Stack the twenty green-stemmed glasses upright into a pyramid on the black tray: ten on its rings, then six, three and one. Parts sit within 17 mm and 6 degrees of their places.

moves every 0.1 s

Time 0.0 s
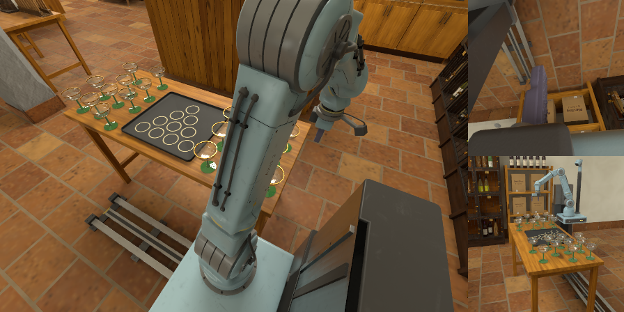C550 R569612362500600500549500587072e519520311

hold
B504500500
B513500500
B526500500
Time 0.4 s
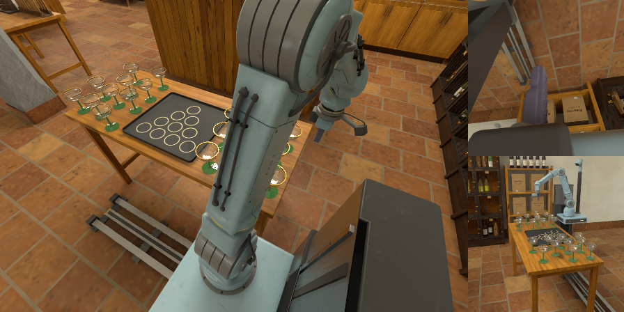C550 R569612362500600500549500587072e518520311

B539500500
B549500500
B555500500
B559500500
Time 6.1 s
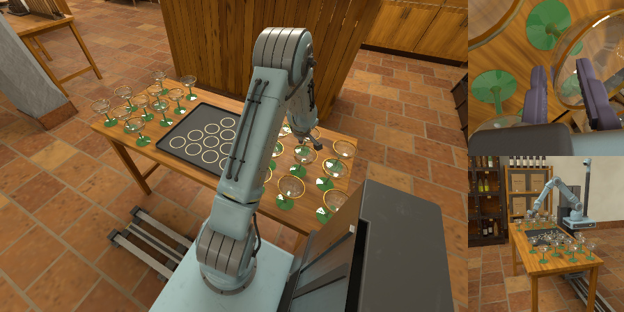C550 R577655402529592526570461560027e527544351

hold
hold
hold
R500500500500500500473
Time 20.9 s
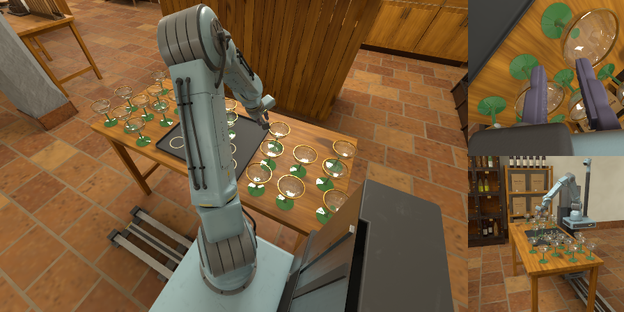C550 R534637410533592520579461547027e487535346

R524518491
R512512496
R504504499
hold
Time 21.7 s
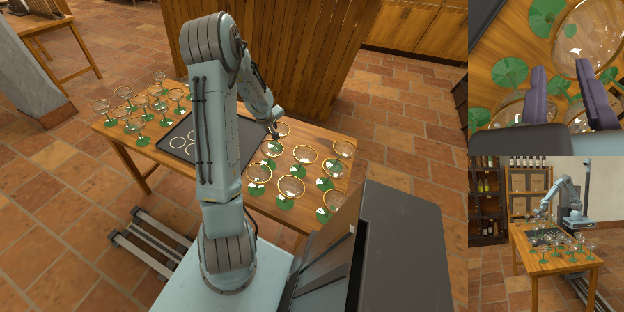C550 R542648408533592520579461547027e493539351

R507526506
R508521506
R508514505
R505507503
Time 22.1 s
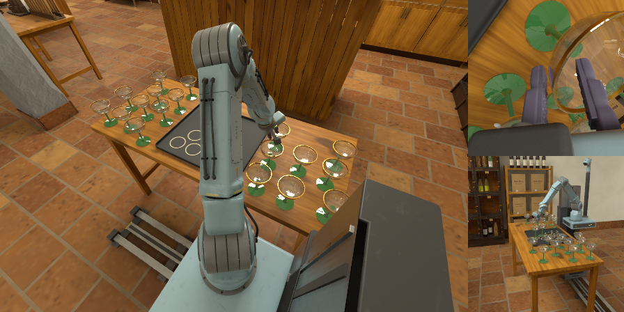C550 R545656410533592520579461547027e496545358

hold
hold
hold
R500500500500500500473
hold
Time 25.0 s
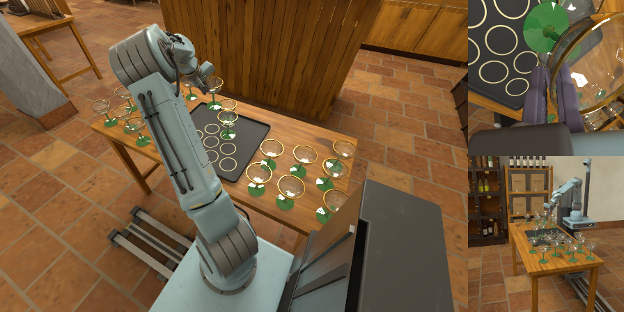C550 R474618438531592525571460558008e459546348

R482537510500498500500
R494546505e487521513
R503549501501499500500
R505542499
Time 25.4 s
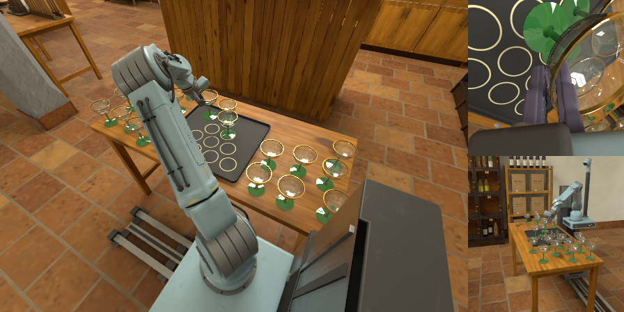C550 R468638442530592526569460560008e454555354

R504532499
R502516499
hold
hold
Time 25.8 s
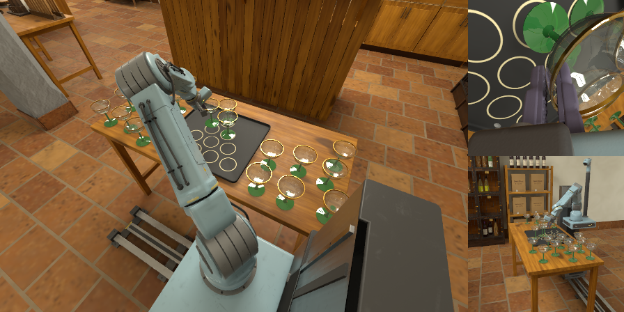C550 R469647441530592526569460560008e453559357

hold
R499506499
R499512498
R499515498
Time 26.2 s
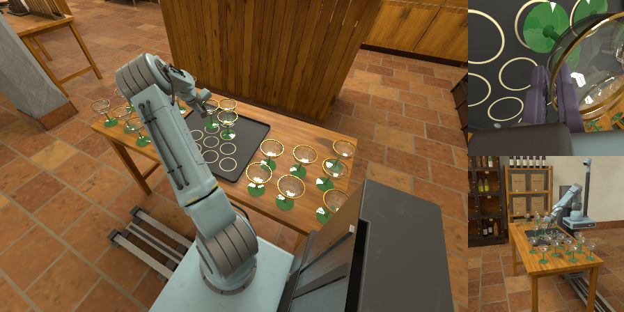C550 R468648441530592526569460560008e453560357

R500514499
R500512499500500500500
R500509500
hold
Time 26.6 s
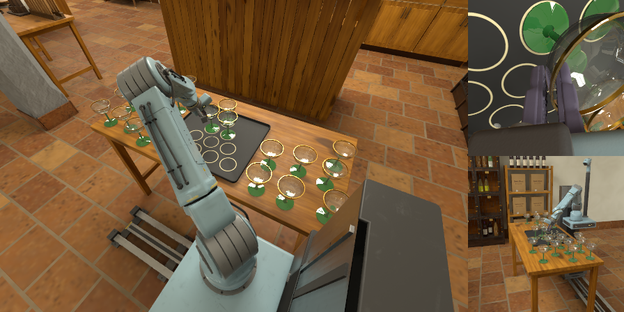C550 R468654441530592526569460560008e452562359

hold
hold
R500500500500500500518
hold
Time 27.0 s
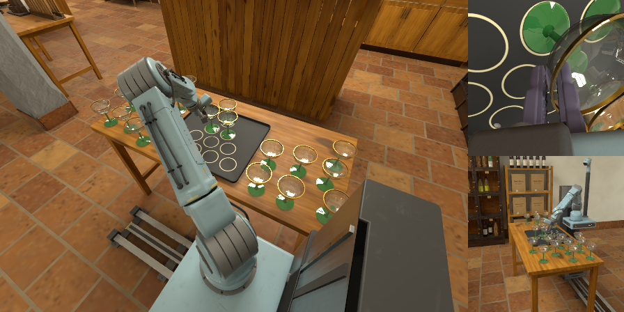C550 R468655441530592526570460560009e452562359

hold
hold
hold
hold
R497494497
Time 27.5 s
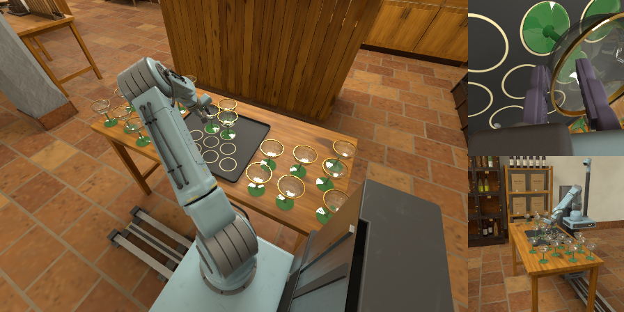C550 R468655441530592526570460560027e452562359

R492484492
R489472488500501500500
R491464487500502500500
R504466484500506500500
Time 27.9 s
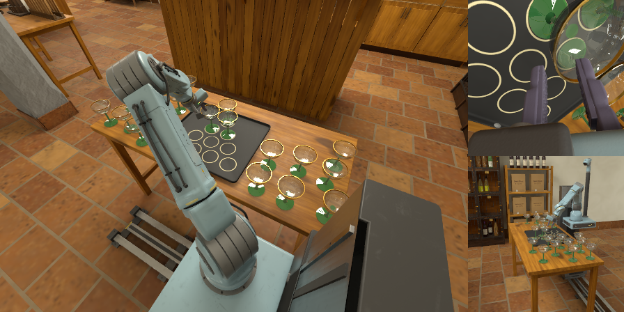C550 R465646437530592526570460559026e451555352

R521474478499510500500
R535484473499514500500
R543490470500516500500
R546495469500518500500
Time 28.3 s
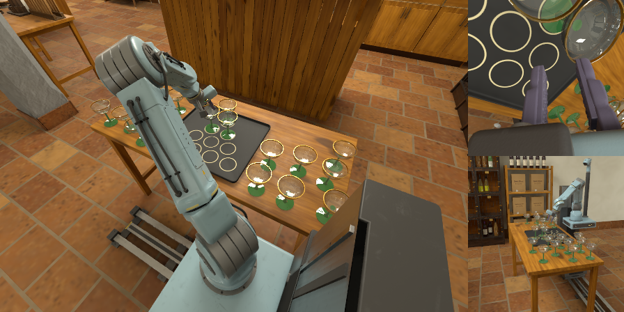C550 R478635425534592520580460544027e454546345

R547498469499519500500
R544500469499519500500
R544502468499519500500
R544504467500519500500e507495498
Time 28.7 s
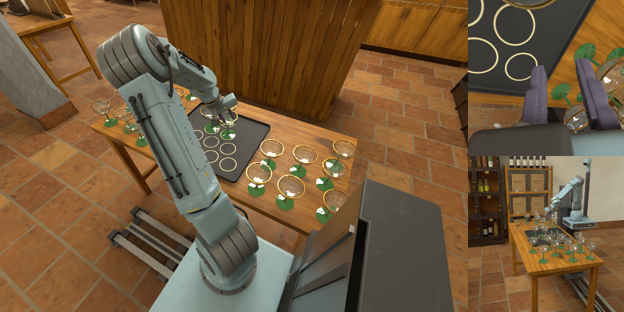C550 R498635411538592508590461519027e460541342

R543505468500519500500
R544506466499518500500
R545507467499516500500
R540510470500514500500
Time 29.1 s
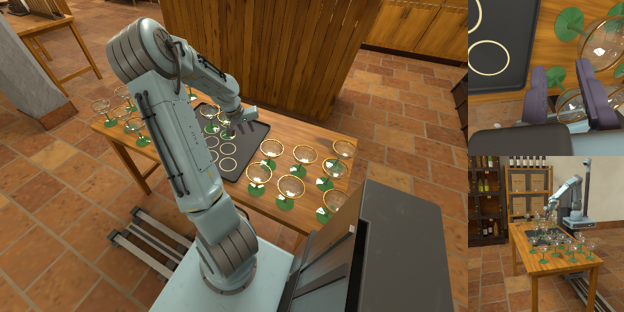C550 R517638397539592498592461495027e465539343

R531512477500510499500
R519510485499505499500
R508506493
R502501499500500500500
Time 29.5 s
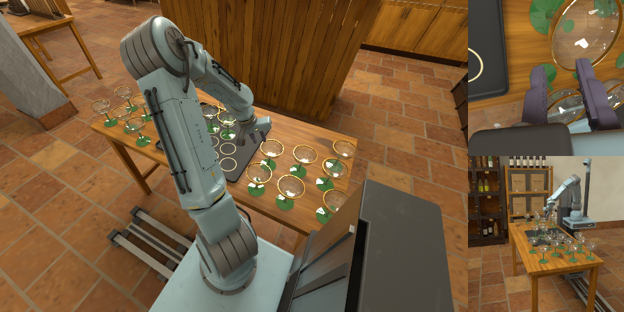C550 R526642389539592494591461486027e468539345

hold
hold
hold
R502510499
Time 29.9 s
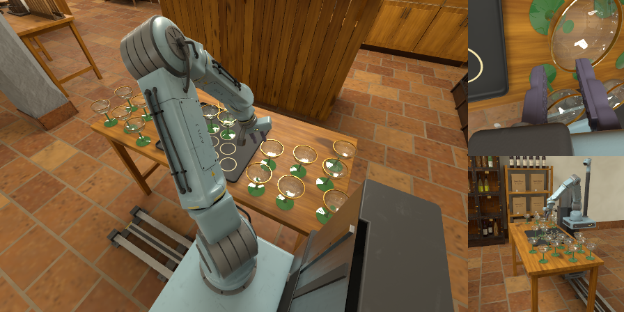C550 R527642390539592494591461486027e468539345

R506519499
R509525499
R510526499
R510522498
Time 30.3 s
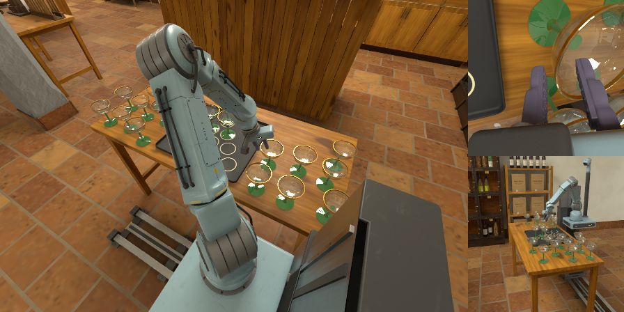C550 R531653389539592494591461486027e471544352

R509514498
R506506499
hold
hold
hold
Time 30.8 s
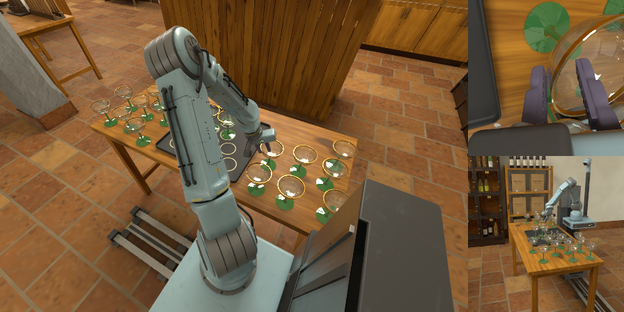C550 R533656389539592494591461486027e473546355

R500500500500501500473
hold
R500500500500500500500
hold
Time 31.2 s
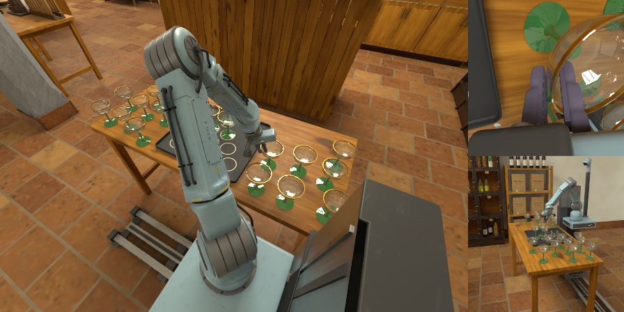C550 R533656389539592494591461486009e473546355

hold
hold
R497495501
R493485503
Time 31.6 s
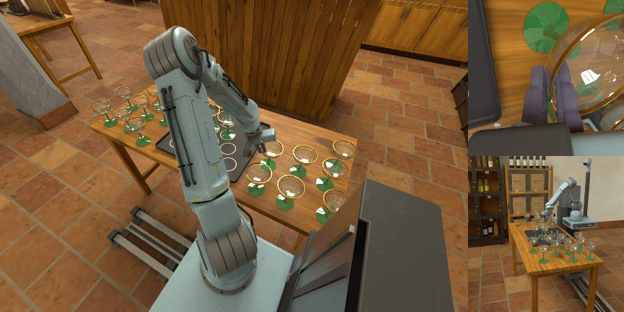C550 R532655389538592494591461486008e473546355

R483478509
R470476516
R461479520
R457484522500500499500
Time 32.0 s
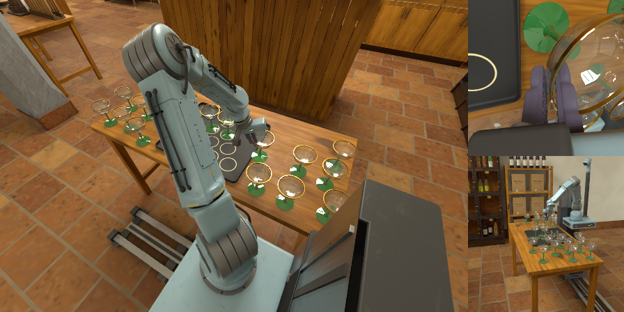C550 R520645395539592494591461486008e465543348

R456491524
R456496524
R455500525e475517501
R455503525
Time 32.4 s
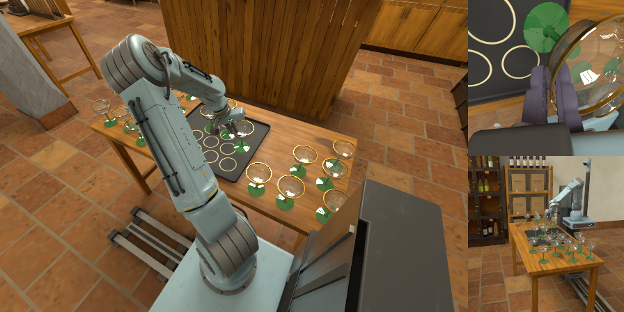C550 R503643404539592494591460486008e454548347

R461506521
R471509515
R483509509
R493505504
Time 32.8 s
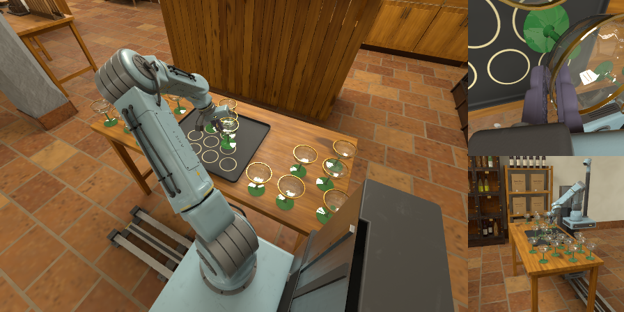C550 R487646412539592494591460486008e448555349

R499500501500500499500
hold
hold
R502506499
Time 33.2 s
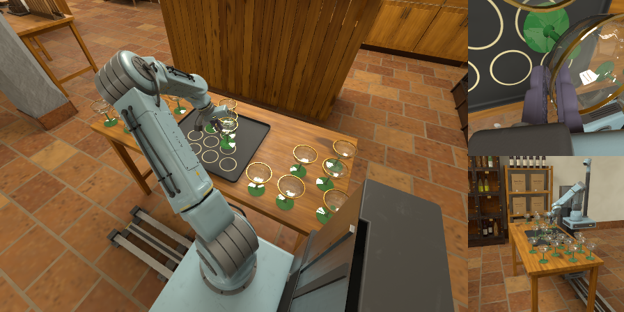C550 R487646413540592494590460486008e447555349

R503511499
R502514500500500501500
R501514500
R500511500
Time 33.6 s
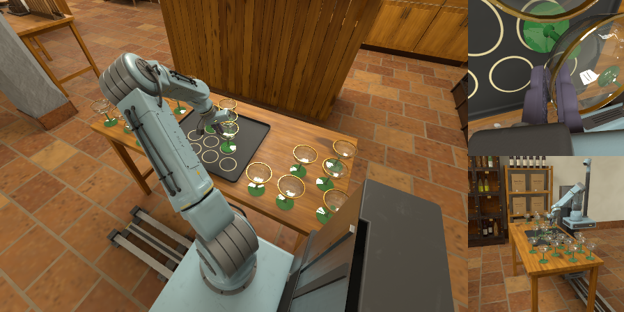C550 R488652412539592494591461486008e447558352

R500507500
R500504500
R500501500
hold
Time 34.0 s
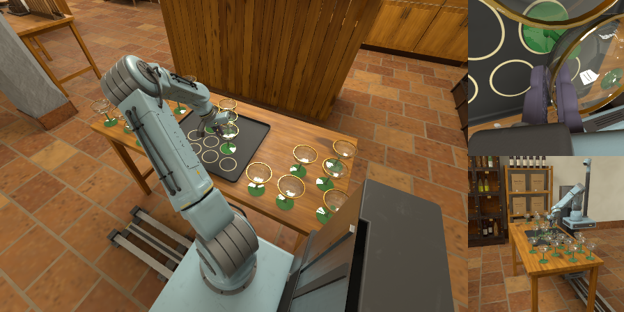C550 R488654412539592494591461486008e447559352

hold
R500500500500500500519
hold
hold
hold
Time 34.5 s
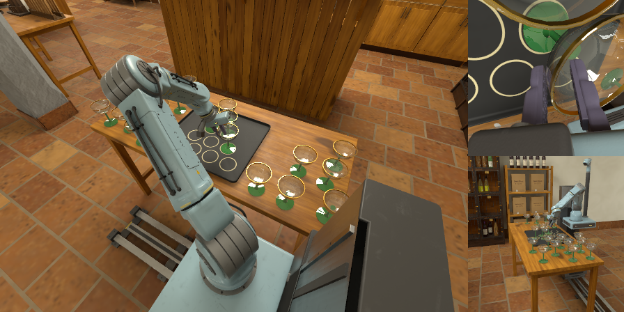C550 R488654413539592494591461486027e447559353

hold
hold
R496495501
R490485502
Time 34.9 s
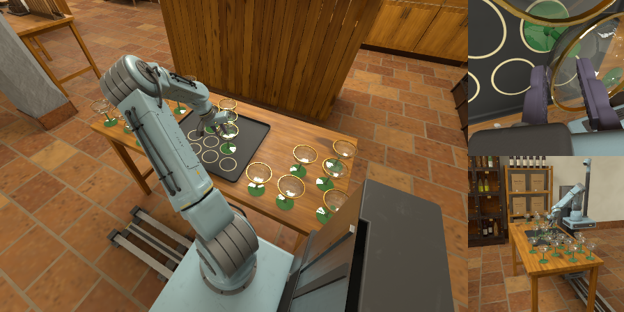C550 R487653413539592494591461486027e447559352

R486474502
R487467501
R499468497
R516475491
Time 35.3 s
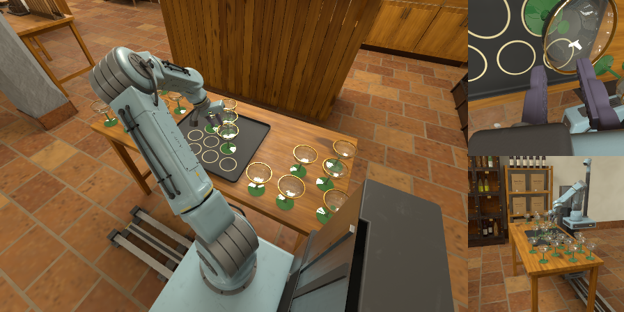C550 R484639412539592494591461486027e448552346

R532483486
R543489482
R548492480
R549495480
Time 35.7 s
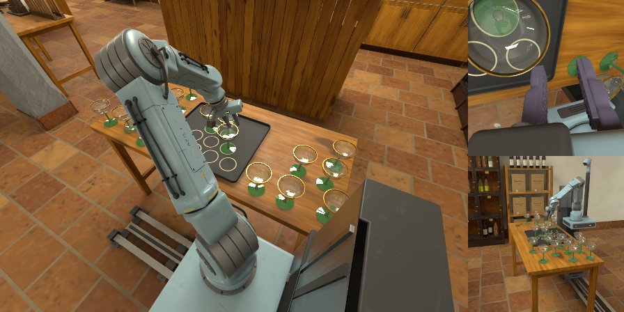C550 R503635404539592494591461486027e456544343

R548497480e520488499
R549497480
R548499480
R549502480
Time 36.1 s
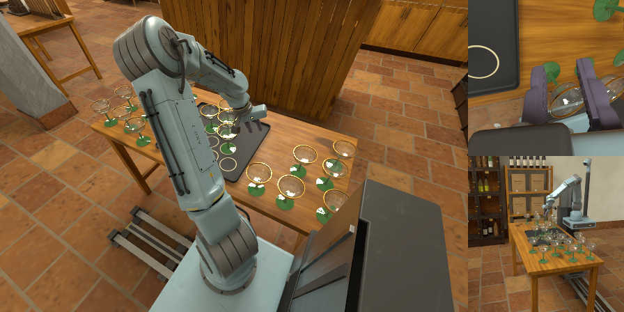C550 R525634395539592494591461486027e466539343

R548504479
R548505479
R548506480
R547508481
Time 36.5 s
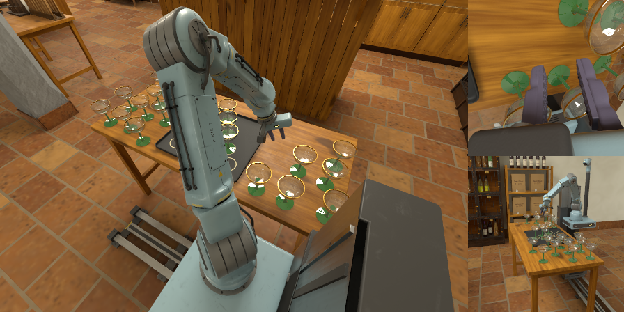C550 R546637386539592494591461486027e479536346

R542511482
R533513486
R519511492
R508505497
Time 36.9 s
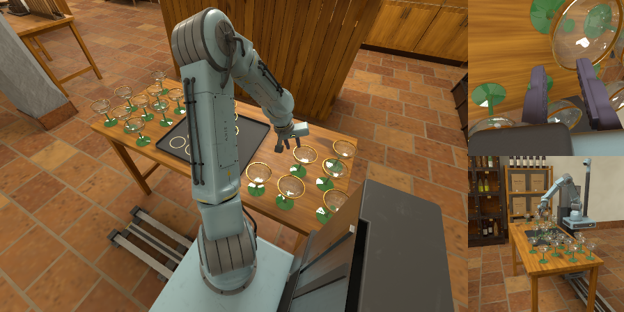C550 R558641381539592494591461486027e490537349

hold
hold
R503509499
R506519499
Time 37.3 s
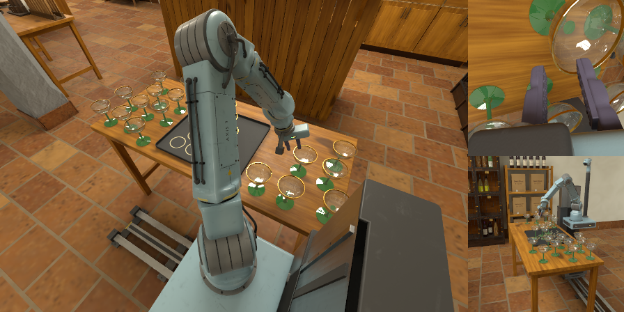C550 R559644381539592494591461486027e491538351

R509525499
R510526499
R510521499
R510515499
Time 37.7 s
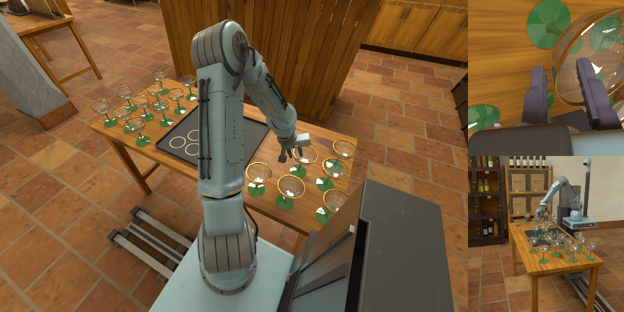C550 R563654380539592493591461486027e497544357

R506507499
hold
hold
R500499500500500500473
hold
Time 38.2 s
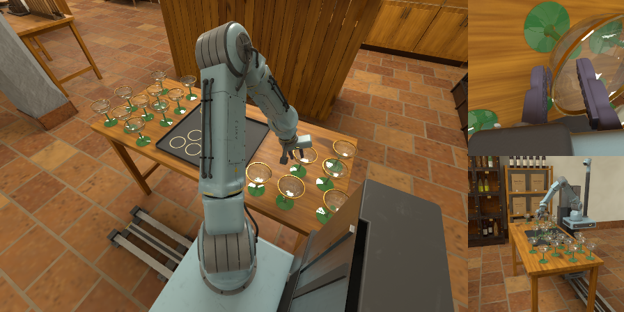C550 R564655380539592494591461486027e498545358

hold
hold
hold
hold
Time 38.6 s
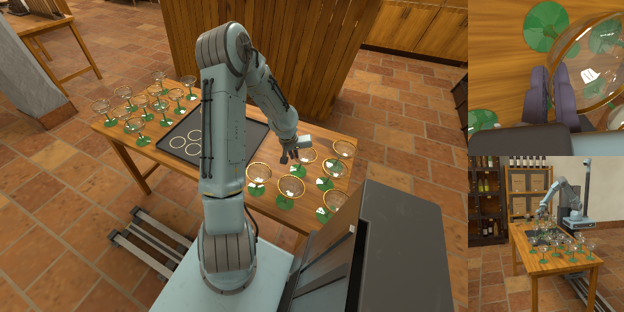C550 R564655380539592494591461486007e498545358

R499499501
R493490502
R485478505
R473470509500499500500
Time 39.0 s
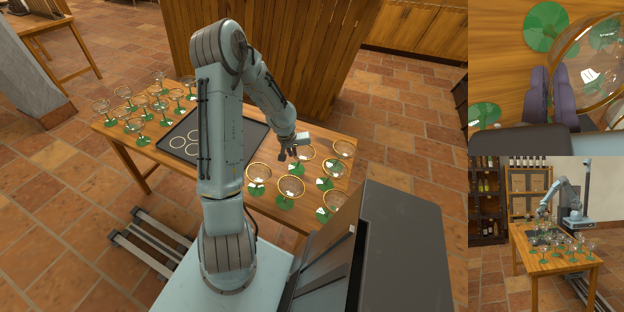C550 R561651381538592494591461486006e495542356

R464468513500498500500
R459469514500498500500
R456470515500498500500
R455473516500498500500e466493480
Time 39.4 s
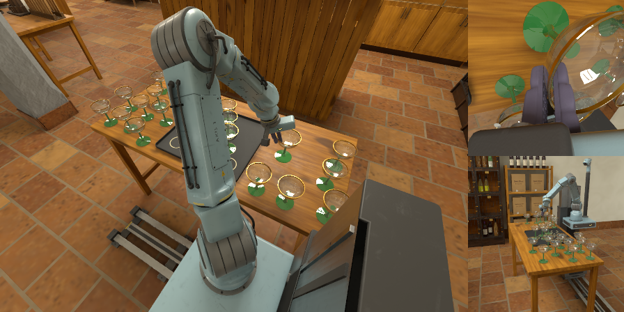C550 R544637387539592495591461488006e480536345

R454474517500498500500e469495481
R453476517500498499500
R455478517500498499500
R453480518500497500500
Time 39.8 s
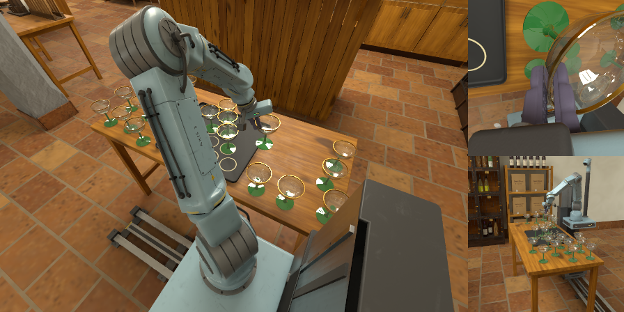C550 R523626395540592496591460491006e468534337

R452482519500497500500
R452483519500498500500
R450485520499498500500
R451489520499497500500
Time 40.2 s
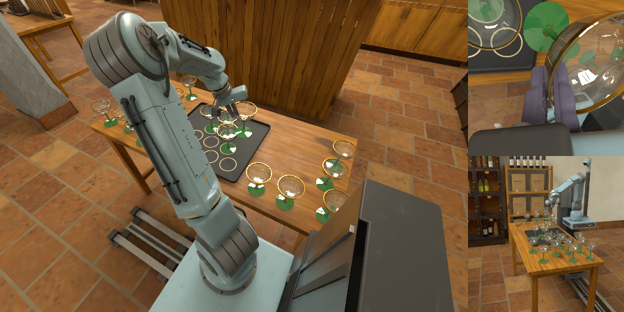C550 R501618403540592497592460494006e460536334

R450491521500497500500
R450494522501498500500
R450499523500498500500
R453506523500498500500e478523513
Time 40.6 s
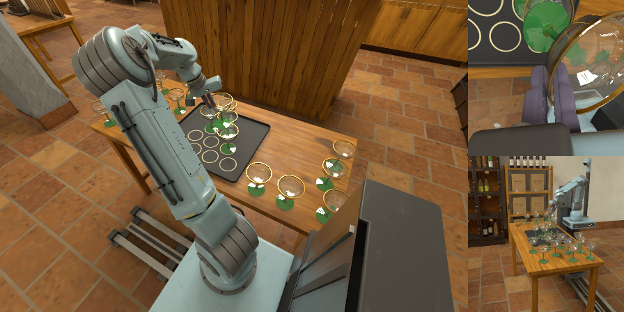C550 R479616413540592499592460498006e451542337

R459513522500498500500
R469523520500498500500
R482534516500498500500
R496544510501498500500
